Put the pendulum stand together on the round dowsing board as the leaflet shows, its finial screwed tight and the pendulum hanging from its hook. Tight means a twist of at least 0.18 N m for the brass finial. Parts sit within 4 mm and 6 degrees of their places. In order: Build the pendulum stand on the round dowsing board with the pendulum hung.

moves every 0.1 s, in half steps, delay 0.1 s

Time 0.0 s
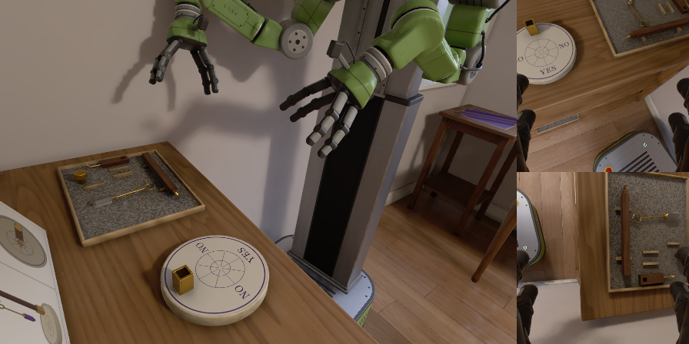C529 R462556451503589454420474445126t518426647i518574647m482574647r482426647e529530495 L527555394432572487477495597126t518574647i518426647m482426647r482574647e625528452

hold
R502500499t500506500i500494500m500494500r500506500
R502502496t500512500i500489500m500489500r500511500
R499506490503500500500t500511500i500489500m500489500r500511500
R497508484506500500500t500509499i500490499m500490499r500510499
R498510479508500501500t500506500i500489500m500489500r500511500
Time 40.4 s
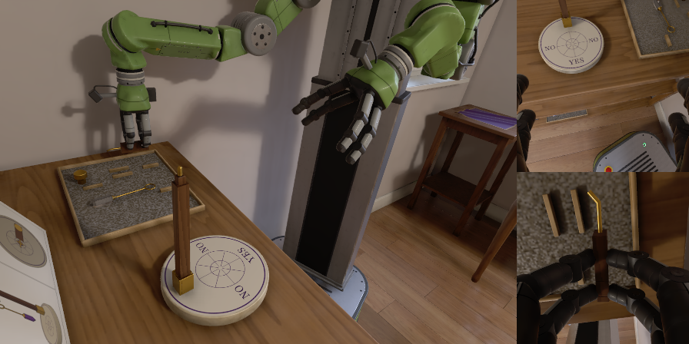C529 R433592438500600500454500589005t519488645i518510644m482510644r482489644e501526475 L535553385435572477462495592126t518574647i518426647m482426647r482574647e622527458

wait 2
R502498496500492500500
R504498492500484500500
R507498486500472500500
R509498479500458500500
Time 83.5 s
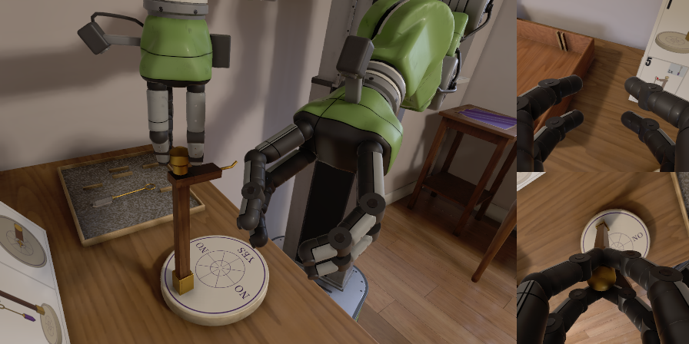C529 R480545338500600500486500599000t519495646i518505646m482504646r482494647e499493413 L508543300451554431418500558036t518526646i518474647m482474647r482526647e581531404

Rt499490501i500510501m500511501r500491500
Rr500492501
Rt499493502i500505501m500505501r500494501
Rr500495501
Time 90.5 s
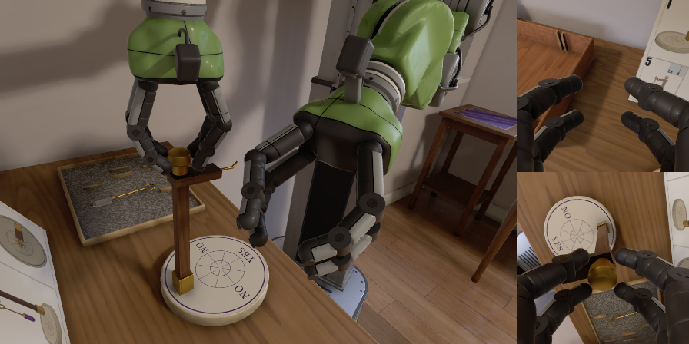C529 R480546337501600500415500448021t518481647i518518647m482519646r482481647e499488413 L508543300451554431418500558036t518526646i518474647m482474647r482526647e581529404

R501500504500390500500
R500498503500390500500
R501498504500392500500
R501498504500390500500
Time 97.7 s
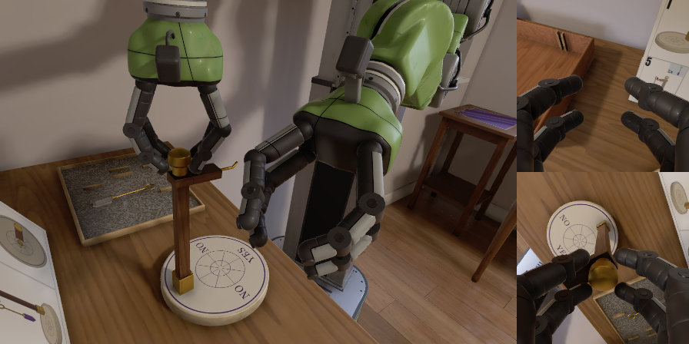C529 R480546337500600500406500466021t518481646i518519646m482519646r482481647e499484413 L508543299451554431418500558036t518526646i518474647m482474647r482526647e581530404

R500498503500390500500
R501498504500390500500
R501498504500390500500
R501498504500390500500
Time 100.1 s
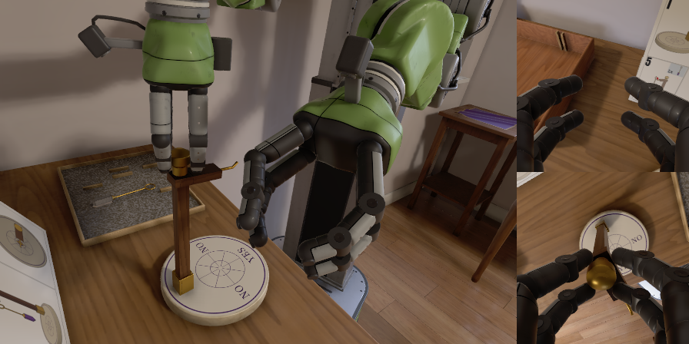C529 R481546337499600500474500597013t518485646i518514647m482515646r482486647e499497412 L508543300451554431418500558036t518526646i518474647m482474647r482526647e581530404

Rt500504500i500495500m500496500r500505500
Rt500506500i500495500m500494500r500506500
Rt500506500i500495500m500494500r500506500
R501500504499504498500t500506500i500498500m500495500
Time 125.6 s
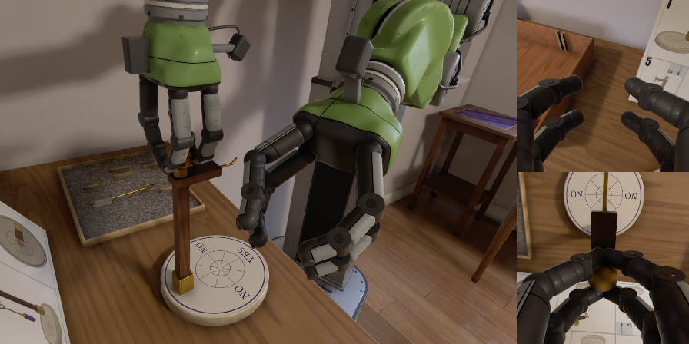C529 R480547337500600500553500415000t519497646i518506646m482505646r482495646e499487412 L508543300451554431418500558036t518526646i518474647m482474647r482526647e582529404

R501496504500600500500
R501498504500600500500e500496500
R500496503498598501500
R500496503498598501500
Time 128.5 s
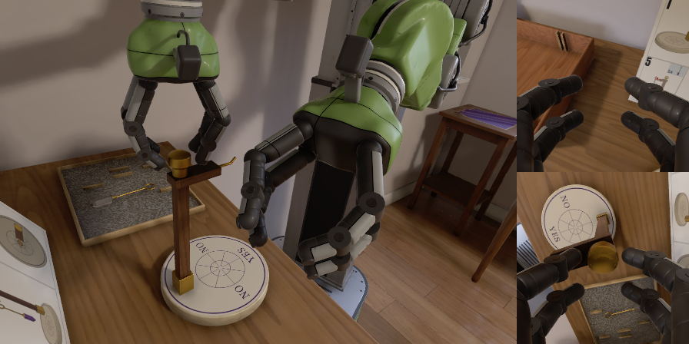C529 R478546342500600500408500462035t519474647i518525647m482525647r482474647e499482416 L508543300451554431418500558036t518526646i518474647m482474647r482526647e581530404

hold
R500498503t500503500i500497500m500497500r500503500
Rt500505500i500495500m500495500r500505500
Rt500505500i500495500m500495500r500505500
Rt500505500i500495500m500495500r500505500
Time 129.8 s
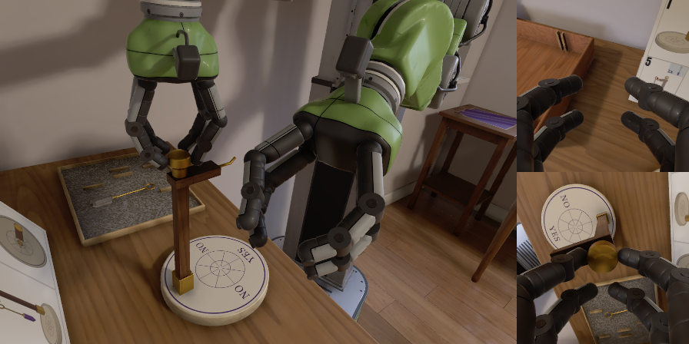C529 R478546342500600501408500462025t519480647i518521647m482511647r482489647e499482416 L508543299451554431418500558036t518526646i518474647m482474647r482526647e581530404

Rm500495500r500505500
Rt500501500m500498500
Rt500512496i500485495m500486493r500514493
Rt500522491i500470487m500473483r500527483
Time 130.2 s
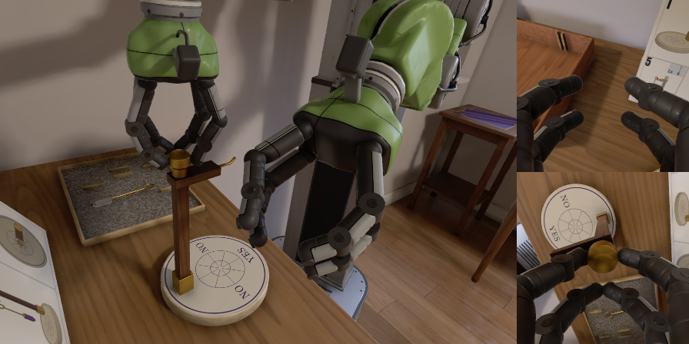C529 R478546342500600501408500462024t519480647i518521647m482507647r482493647e499482416 L508543299451554431418500558036t518526646i518474647m482474647r482526647e581530404

Rt500528485i500461478m500464474r500535474
Rm500466475
Rt500528486m500465475
R501498504t500527486i500461478r500534476
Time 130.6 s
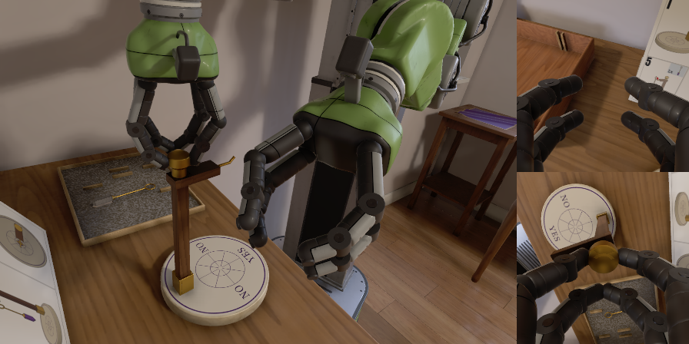C529 R478547342500600501408500462020t519483646i518519646m482505645r482495645e499482416 L508543299451554431418500558036t518526646i518474647m482474647r482526647e581530404

hold
R501498504499506498500
R503498503499514498500
R504498505500524500500
R505498506500528500500
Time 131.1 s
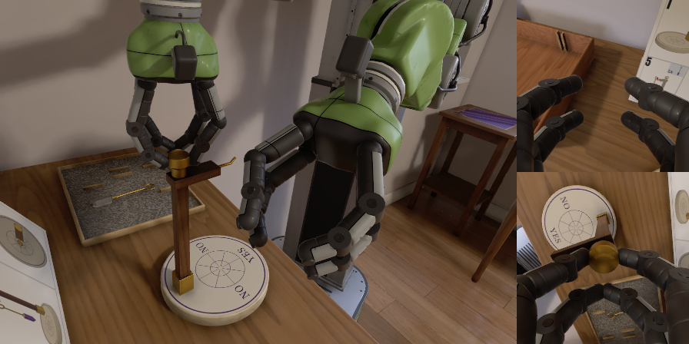C529 R479547342501600500405501468020t519483646i518519646m482505645r482495645e499481417 L508543299451554431418500558036t518526646i518474647m482474647r482526647e581530404

R505498506500530500500
R505498503500532500500
R505498503500532500500
R504498505500532500500
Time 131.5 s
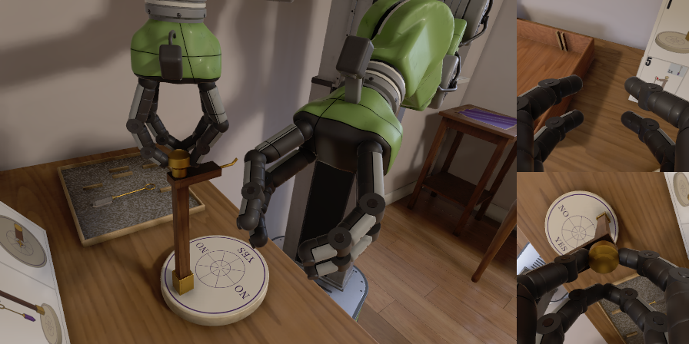C529 R480547342500600500400500490020t518483646i518519646m482505645r482495645e499482417 L508543299451554431418500558036t518526646i518474647m482474647r482526647e581530404

R504498505500532500500
R505498503500532500500
R505498503498532501500
R504498505498530501500
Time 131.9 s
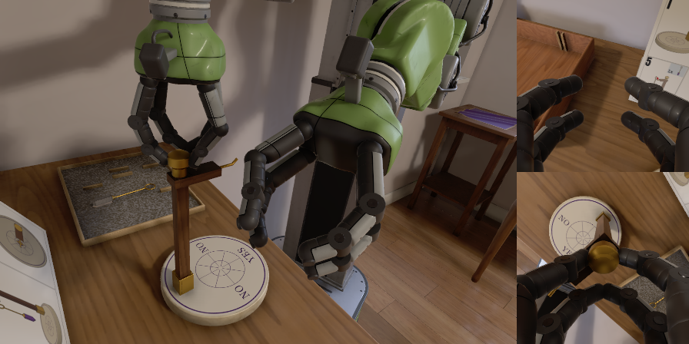C529 R481547342500600500401500513019t518483646i518519646m482505645r482495645e500482417 L508543299451554431418500558036t518526646i518474647m482474647r482526647e581530404

R503498503500526500500
R503498503500520500500
R501498504499512498500
hold
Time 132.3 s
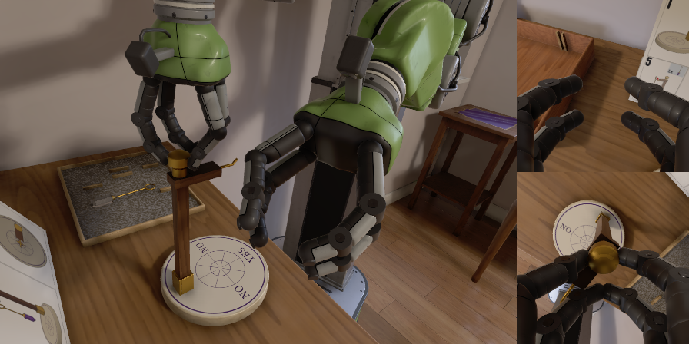C529 R482547342500600500404500529019t518483646i518519646m482505645r482495645e500482417 L508543299451554431418500558036t518526646i518474647m482474647r482526647e581530404

hold
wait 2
Rt501514495i500479492m500481490r500519490
Rt500499500i500499500m500499500r500501500
Ri500501500m500501500r500499500
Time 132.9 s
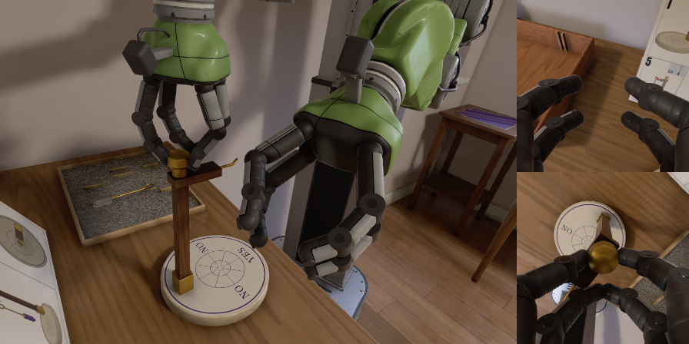C529 R482546342500600500404500529021t518482647i518519646m482506646r482494646e500482417 L508543299451554431418500558036t518526646i518474647m482474647r482526647e581530404

Rt500499500i500502500m500501500r500499500
Rt500499499m500501499r500499499
Rt500498499i500502499m500502499r500498499
Rt500491500i500508500m500513500r500487500
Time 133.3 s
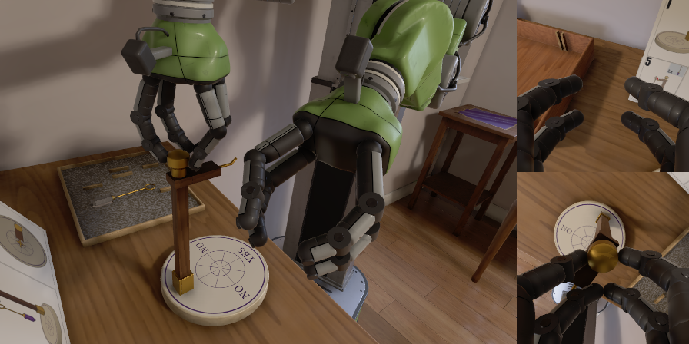C529 R482547342501600500405501530026t518479646i518522646m482508646r482492645e500482417 L508543300451554431418500558036t518526646i518474647m482474647r482526647e581530404

Rt501491500i500509500m500517501r500483501
Rt501494501i500505501m500515501r500485501
Rt501500500i500501500
Rt500503500i500497500m500504500r500496500
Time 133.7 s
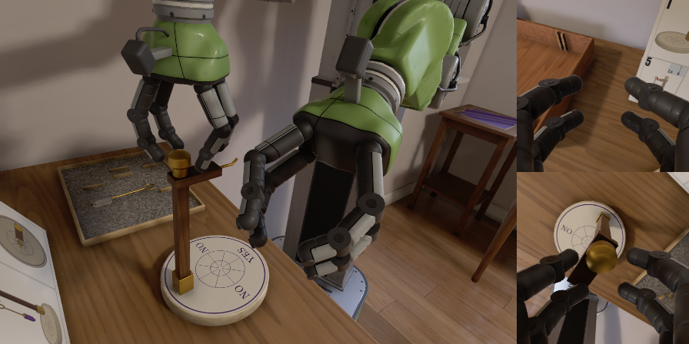C529 R482547342501600500405501530041t519471647i518529647m482524646r482476646e500482417 L508543299451554431418500558036t518526646i518474647m482474647r482526647e581530404

hold
hold
hold
R500490503 Le500488500
R500480503e499494496 Le500486500
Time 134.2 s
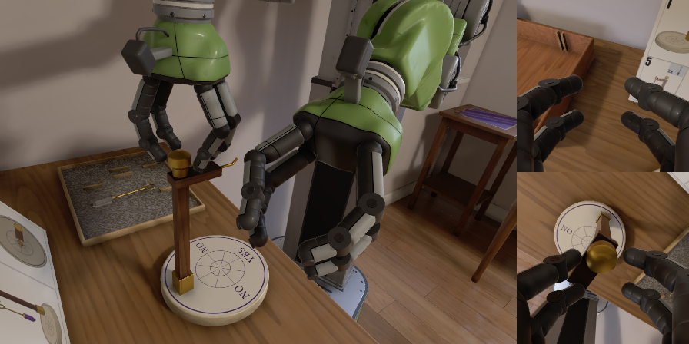C529 R482546342501600500405501530036t518474646i518526646m482526646r482474646e500481417 L508543299451554431418500558036t518526646i518474647m482474647r482526647e581529404

R500464503e499494496
R501458504e499496496
R500458503e499494493 Le497502497
R501472504e499494496
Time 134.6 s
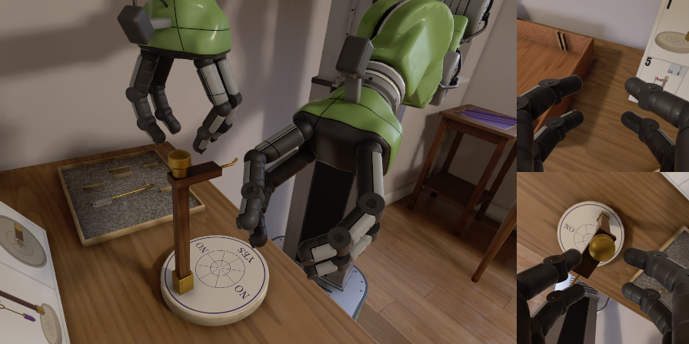C529 R482538342500600499405501530036t518474646i518526646m482526646r482474646e500481417 L508543300451554431418500558036t518526646i518474647m482474647r482526647e582529404

R500484503e498496494 Le497494497
hold
hold
hold
Rt500497501i500502501m500503501r500497501
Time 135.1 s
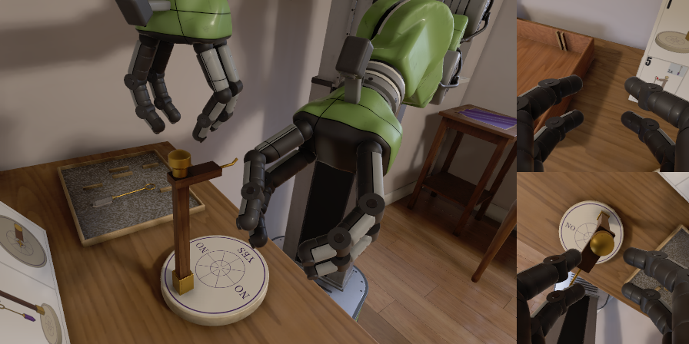C529 R482537342501600500405501530036t518474646i518526646m482526646r482474646e500480417 L508543299451554431418500558036t518526646i518474647m482474647r482526647e582528404

Rt500486504i500514504m500514504r500486504
Rt500470504i500531504m500531504r500469504
Rt500463501i500540500m500540500r500463501
Rt500469497i500534496m500534496r500466496
Rt500482496
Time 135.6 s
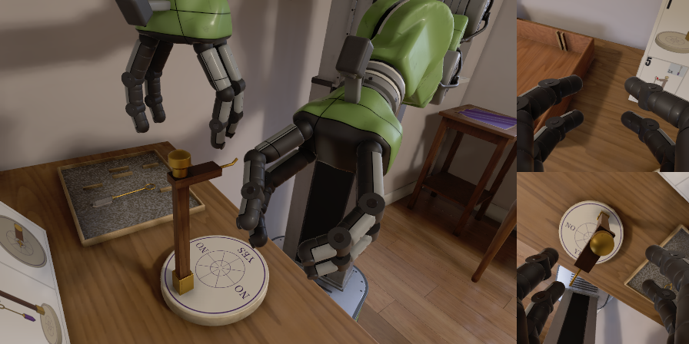C529 R482537342501600500405501530105t518439650i518561650m482561650r482441651e500480417 L508543299451554431418500558036t518526646i518474647m482474647r482526647e582528404

Rt500490497
hold
hold
Rt500501500
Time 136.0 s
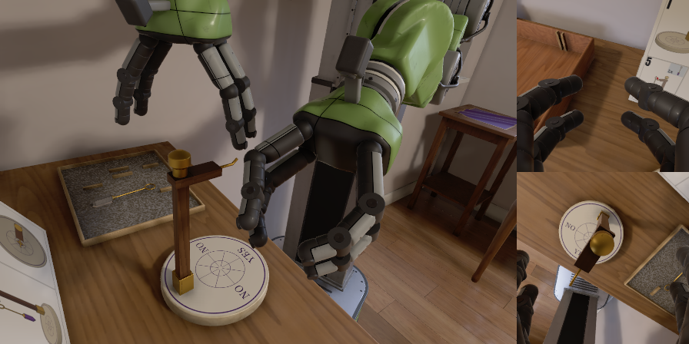C529 R482537342501600500405501530126t518425647i518574647m482574647r482426647e500480417 L508543299451554431418500558036t518526646i518474647m482474647r482526647e582528404

R498498504500498500500t500510500i500495500m500495500r500506500
R494496502501496502500t500513500i500489500m500489500r500511500
R484494500501492502500t500511500i500489500m500489500r500512500e491506489 Le497498497
R475490498500486500500t500508500i500489500m500489500r500511500
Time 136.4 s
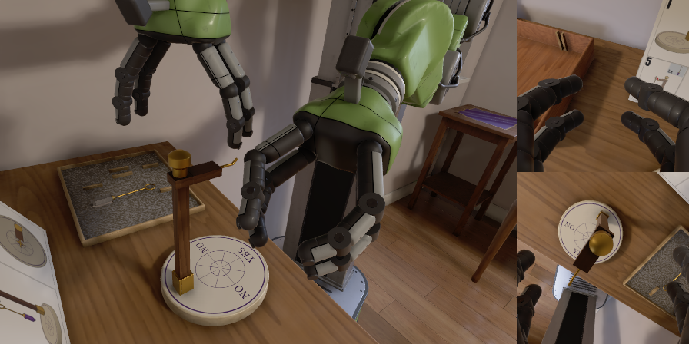C529 R481536341500600500404500528113t518436647i518565647m482565647r482435647e499480416 L508543300451554431418500558036t518526646i518474647m482474647r482526647e582528404

R465490498498478501500t500506500i500489500m500489500r500511500
R453488500497470503500t500505500i500489500m500489500r500511500
R447492503497464503500t500505500i500489500m500489500r500511500
R447496505497462503500t500506499i500489498m500489498r500511497
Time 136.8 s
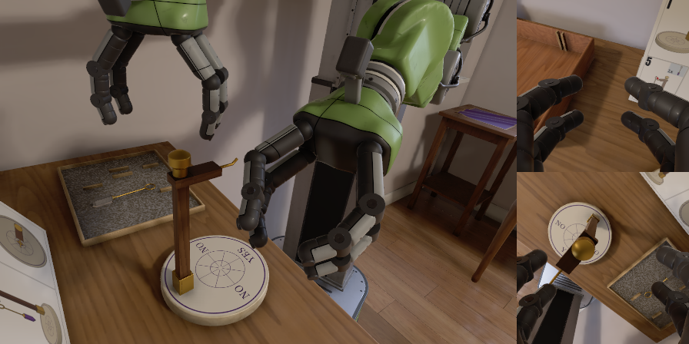C529 R472534340499600499401499510092t518444647i518552647m482552647r482448647e495480415 L508543299451554431418500558036t518526646i518474647m482474647r482526647e582528404

R449504511495460504500t500507500i500489494m500489494r500511493
R452510517493456504500t500508500i500488488m500488488r500512487
R457518523491456502500t500509497i500488486m500488486r500512487
R461522528493458501500t500509494i500489490m500489490r500511491
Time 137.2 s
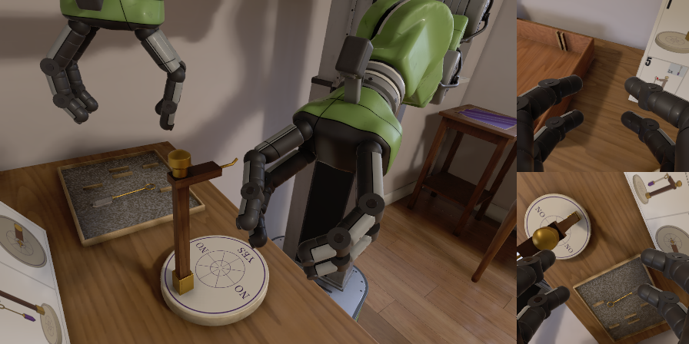C529 R461536342498600495402497479067t518453647i518536638m482536638r482464637e490486418 L508543299451554431418500558036t518526646i518474647m482474647r482526647e582528404

R466528534494456502500t500509490i500490495m500490495r500510496
R468534537494456505500t500511487i500490498m500490498r500509498
R472538542494456505500t500511490i500488499m500489499r500512499
R478542545497454505500t500508495i500495500m500495500r500505500
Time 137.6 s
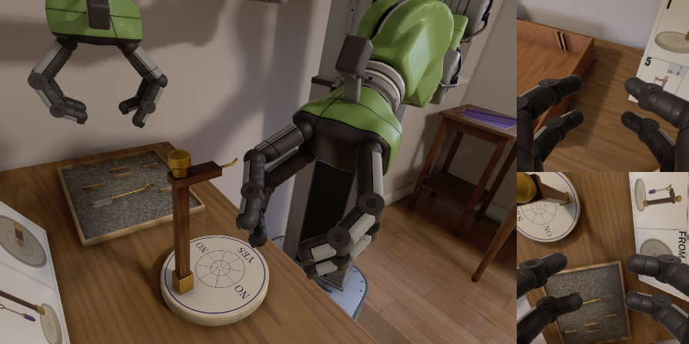C529 R454543349498599490414493449040t518467634i518524631m482524631r482476631e488496425 L508543300451554431418500558036t518526646i518474647m482474647r482526647e582528404

R480544548500454506500t500506498i500495500m500495500r500505500
R483546548500456506500t500507499i500496500m500496500r500503500
R486548551501458504500t500509500r500503500
R488552554504456505500t500505500
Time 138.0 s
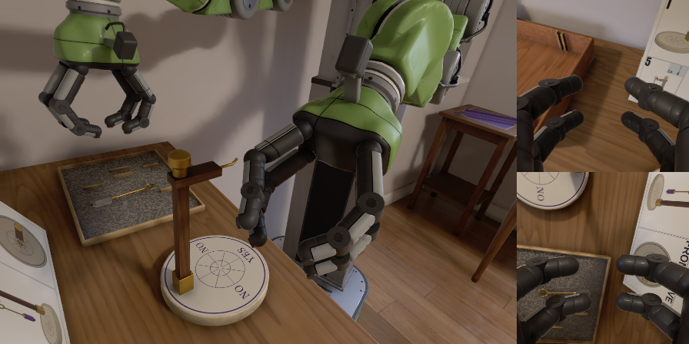C529 R450552359498599488436489424024t518477630i518517631m482517631r482483630e488507434 L508543300451554431418500558036t518526646i518474647m482474647r482526647e582528404

R490550553504456505500t500505500
R493550553505456503500t500501500
R494552555508456504500t500502499i500496498m500496498r500504498
R494554555510456502500t500502500i500500501m500499500r500501500
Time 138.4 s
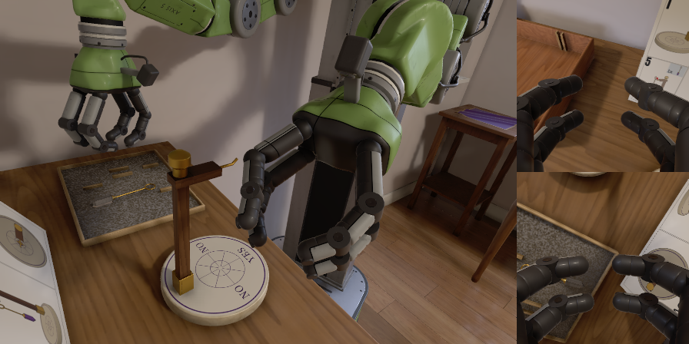C529 R447563370499600490464491407017t518482631i518515630m482516630r482484630e489515441 L508543300451554431418500558036t518526646i518474647m482474647r482526647e582528404

R494554555510456499500t500502499i500498499m500497499r500503499
R495552554510456499500t500502501i500502501m500502501r500498501
R495552554509454498500
R494552552507456496500m500502501r500498501
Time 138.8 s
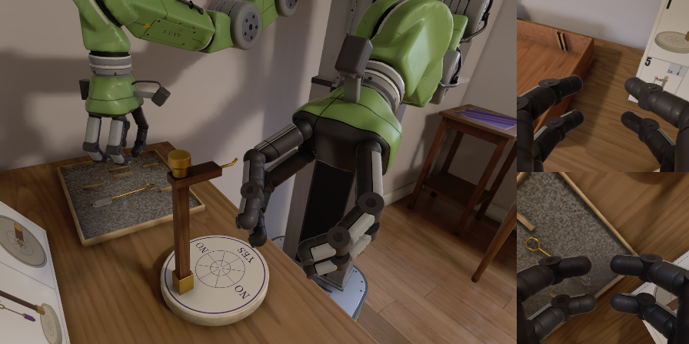C529 R446575381501600497496497400014t518484630i518514630m482514630r482486630e490521447 L508543300451554431418500558036t518526646i518474647m482474647r482526647e582528404

R494550549507458496500
R493550548506456498500
R492550543503456497500
R489548540502458499500
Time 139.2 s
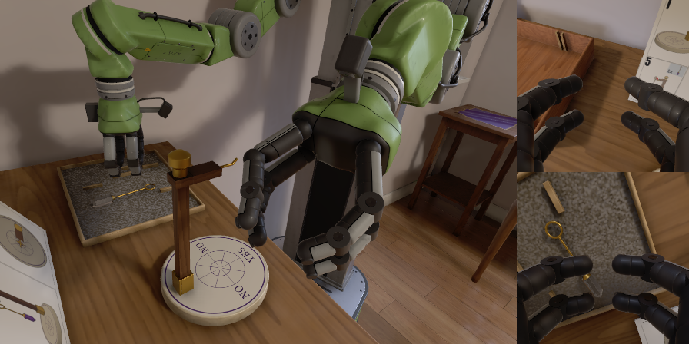C529 R445586392504600503529501404014t518485631i518515631m482515631r482484631e490526451 L508543300451554431418500558036t518526646i518474647m482474647r482526647e582528404

R487544534500460500500
R486540530497462503500
R487532522495468504500
R489524515494476505500
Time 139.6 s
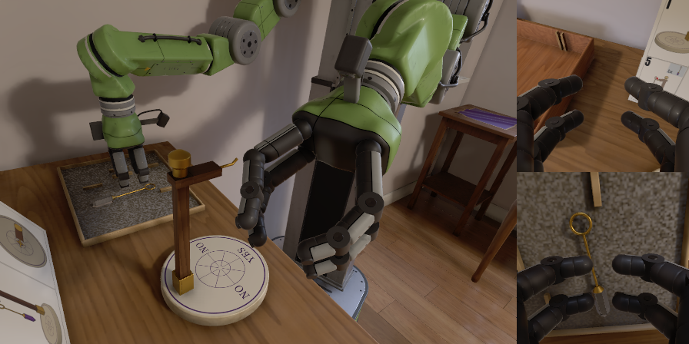C529 R441596398503600503555501416014t518485631i518515631m482515631r482484631e491530455 L508543300451554431418500558036t518526646i518474647m482474647r482526647e582528404

R491516511495484504500
R495510507497490503500
R497504503497494503500
R500502503
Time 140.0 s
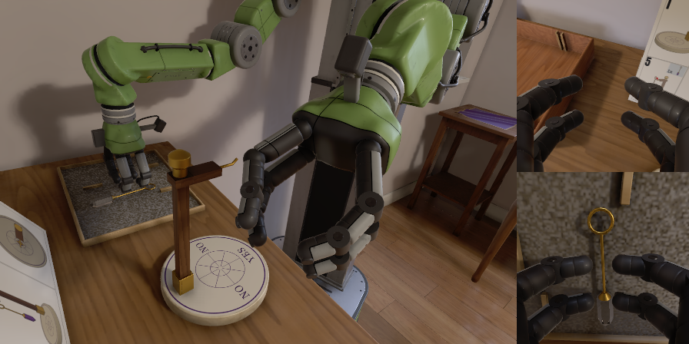C529 R439599400501600500564500423014t518485631i518515631m482515631r482484631e492532457 L508543300451554431418500558036t518526646i518474647m482474647r482526647e582528404

hold
hold
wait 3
R502498499
R503498497
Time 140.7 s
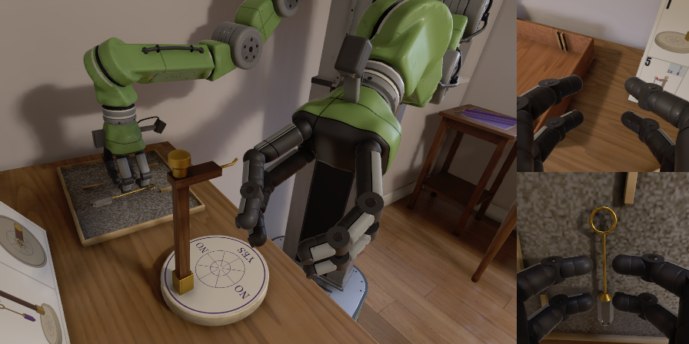C529 R439600400500600499564499423014t518485631i518515631m482515631r482484631e492532457 L508543300451554431418500558036t518526646i518474647m482474647r482526647e582528404

hold
hold
hold
R501502502e497486497 Le500486500
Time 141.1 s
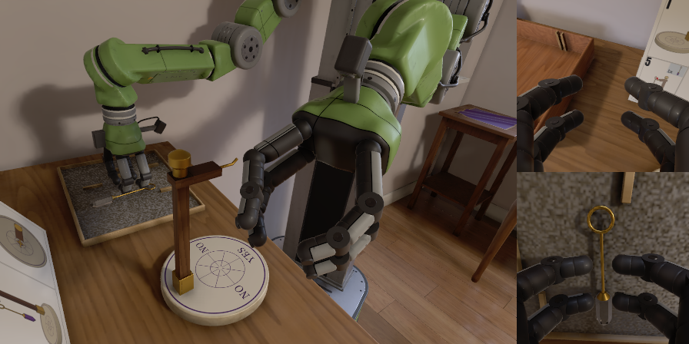C529 R440600400500600500564499423014t518485631i518515631m482515631r482484631e492532457 L508543300451554431418500558036t518526646i518474647m482474647r482526647e582528404

R503508503501498502500
R501518504
R504526505
R501524502
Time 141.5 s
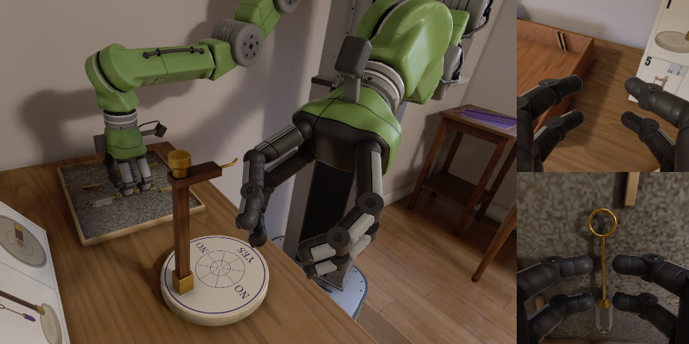C529 R440603400500600500565500424014t518485631i518515631m482515631r482484631e492530456 L508543300451554431418500558036t518526646i518474647m482474647r482526647e582526404

R501524502500500500500
R501516502
R501510502
hold
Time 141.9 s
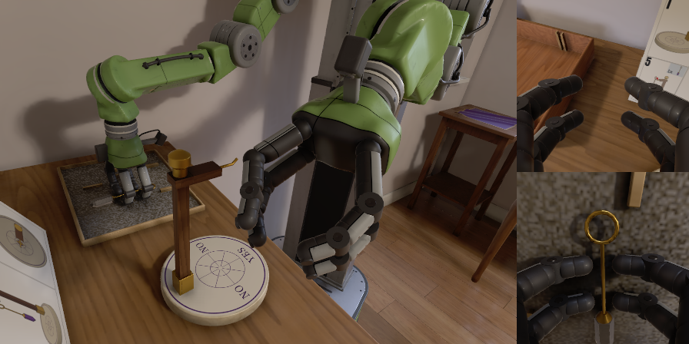C529 R440607400500600500565500424014t518485631i518515631m482515631r482484631e491531456 L508543300451554431418500558036t518526646i518474647m482474647r482526647e582526404

Rt500499500
Rt500503500i500497500m500497500r500503500
Rt500505500i500495500m500495500r500505500
Rr500505500
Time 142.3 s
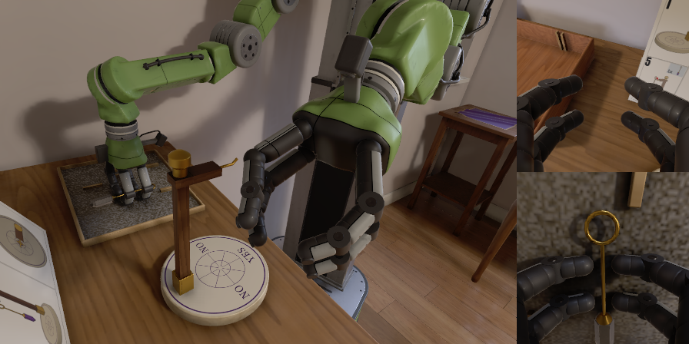C529 R440607400500600500565500424009t518488631i518513631m482513630r482487631e491531456 L508543300451554431418500558036t518526646i518474647m482474647r482526647e582526404

Rt500504500i500495500m500495500r500505500
Rt500503500i500495500m500495500r500505500
Rt500503500i500495500m500495500r500505500
Rt500499500i500499500m500499500r500501500
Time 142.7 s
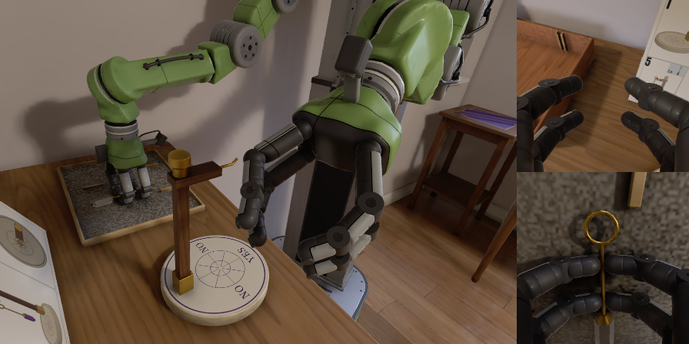C529 R440607400500600500565500424001t518491631i518509631m482509631r482491631e491531456 L508543300451554431418500558036t518526646i518474647m482474647r482526647e582526404

Rt500501498i500497498m500497498r500503498
Rt500502498i500496497m500496497r500504497
hold
hold
hold
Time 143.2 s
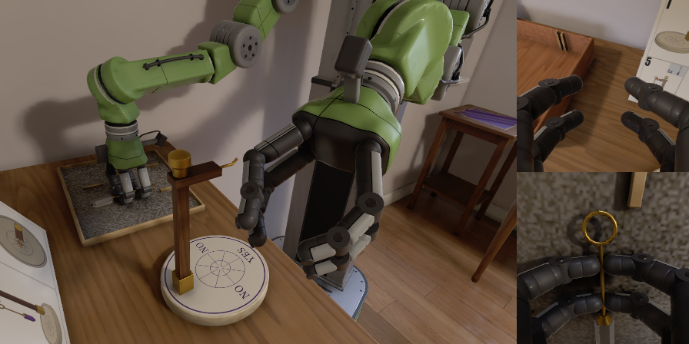C529 R440607400500600500565500424001t518491630i518508630m482508630r482492630e491531456 L508543300451554431418500558036t518526646i518474647m482474647r482526647e582526404

R501498502
R501494502
R501486502
R501472502
R501462502
R501460502
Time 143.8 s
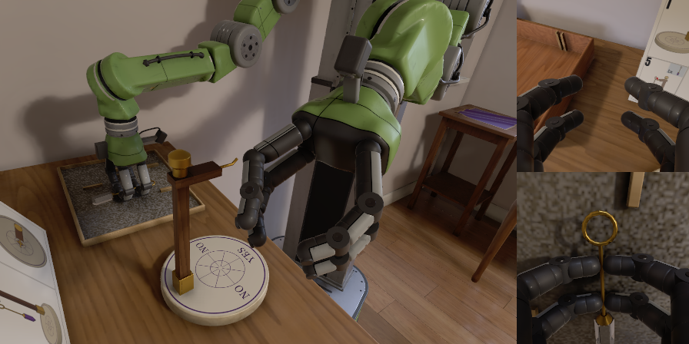C529 R440604400500600500565500424001t518491630i518508630m482508630r482492630e492530457 L508543300451554431418500558036t518526646i518474647m482474647r482526647e582526404

R501464502
R500470500
R500480500
R501490502
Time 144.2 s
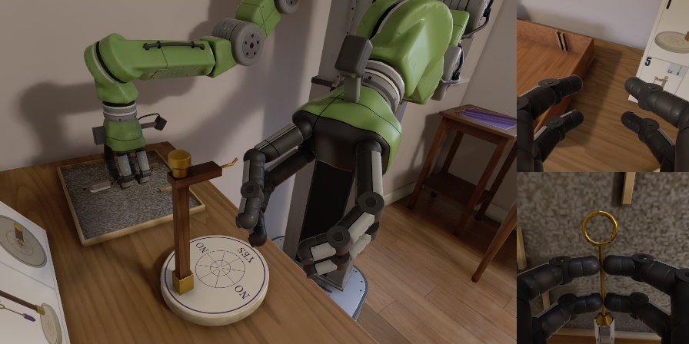C529 R440597400500600500565500424001t518491630i518508630m482508630r482492630e492529457 L508543300451554431418500558036t518526646i518474647m482474647r482526647e582526404

hold
hold
hold
R502496499501498502500
R503494497504494505500
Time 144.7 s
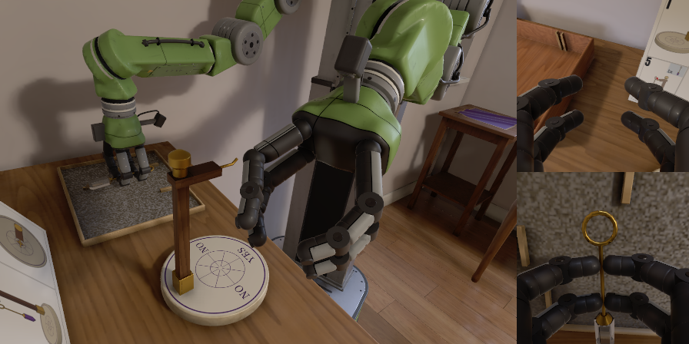C529 R440596400500600500565500424001t518491630i518508630m482508630r482492630e492529457 L508543300451554431418500558036t518526646i518474647m482474647r482526647e582526404

R503490495507488512500
R505486490511482519500
R510482487515474524500
R514480486519468529500
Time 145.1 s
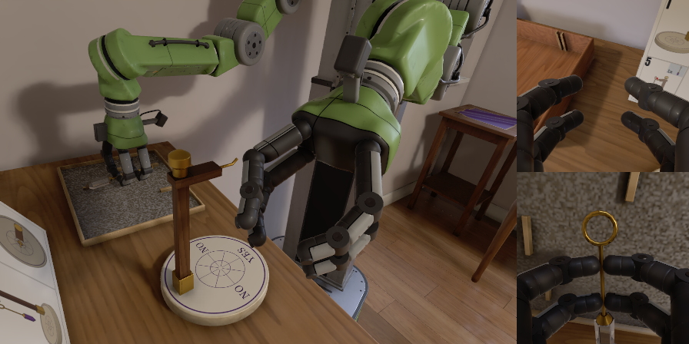C529 R440594398489599506572512432001t518491630i518508630m482508630r482492630e495530455 L508543300451554431418500558036t518526646i518474647m482474647r482526647e582526404

R520478483521464532500
R524478482523460533500
R528478484526458533500
R533480483526456533500
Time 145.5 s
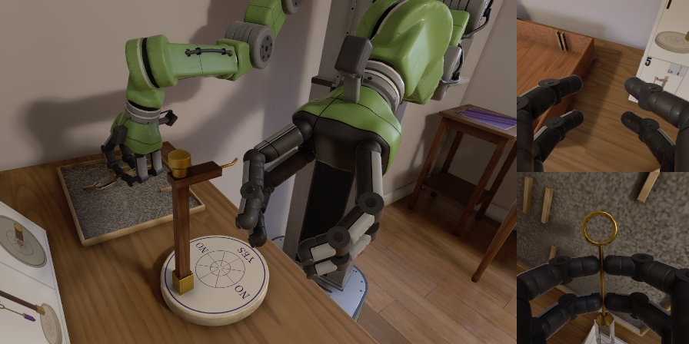C529 R443589395464592515582539458001t518491630i518508630m482508630r482492630e502531454 L508543300451554431418500558036t518526646i518474647m482474647r482526647e582526404

R537480482527454532500
R541482481529454531500
R543482482529456528500
R545482483530454527500
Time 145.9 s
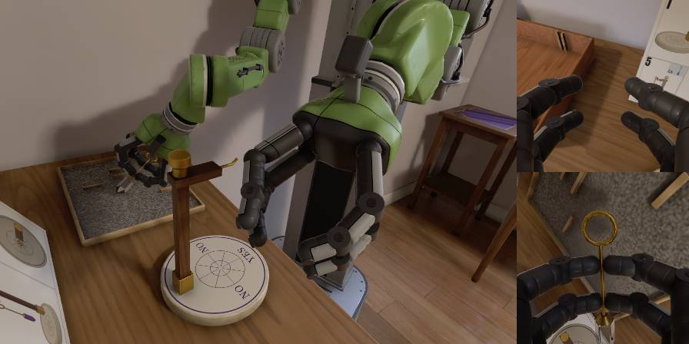C529 R451585390439577517578563496001t518491630i518508630m482508630r482492630e510533455 L508543300451554431418500558036t518526646i518474647m482474647r482526647e582526404

R547480481529454525500
R550480482531454524500
R553480482532454525500
R554480481532452525500
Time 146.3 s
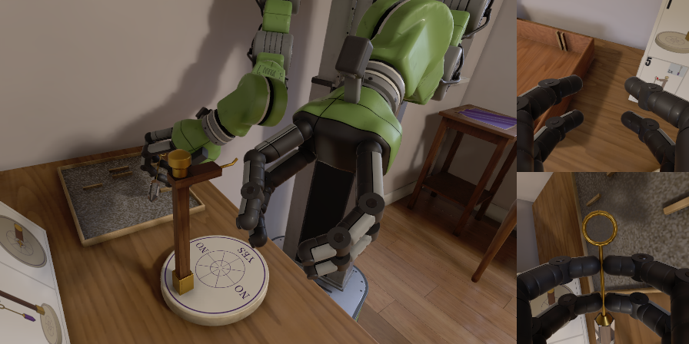C529 R460580386421561508560572536001t518491630i518508630m482508630r482492630e515535458 L508543300451554431418500558036t518526646i518474647m482474647r482526647e582526404

R553480479532454525500
R553482479532454525500
R553482479532456525500
R551482480532458528500
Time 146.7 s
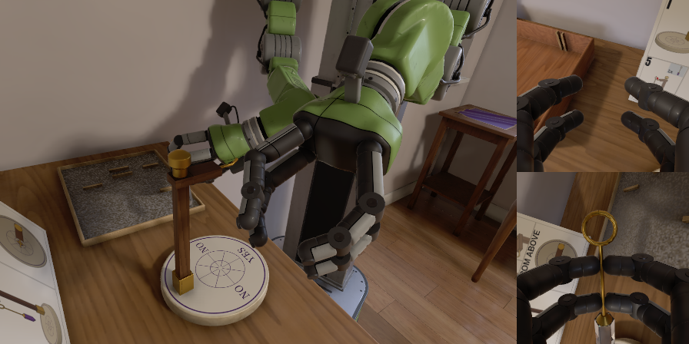C529 R471576380411545492528567568001t518491630i518508630m482508630r482492630e519536462 L508543300451554431418500558036t518526646i518474647m482474647r482526647e582526404

R551482480533458530500
R550482479533458533500
R549482477531458534500
R546482474528460536500
